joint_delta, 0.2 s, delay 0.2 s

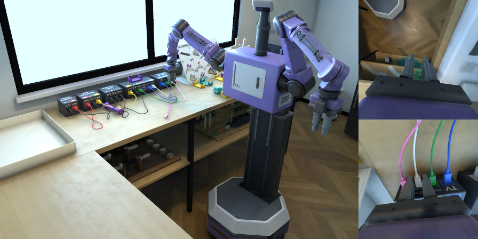R joints 148 48 -90 92 61 -56 -19, 36 -730 55, 0 -5 -100, 100 1 0, 24. L joints 160 -14 -57 114 49 -81 -41, 330 485 277, 0 0 -100, 0 100 0, 24. Torso joints 682. Base. Camera 1337 915 801, -57 -69 -45, -77 64 0

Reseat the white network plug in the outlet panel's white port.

R502505501502503512490476 L500499500501500500500500
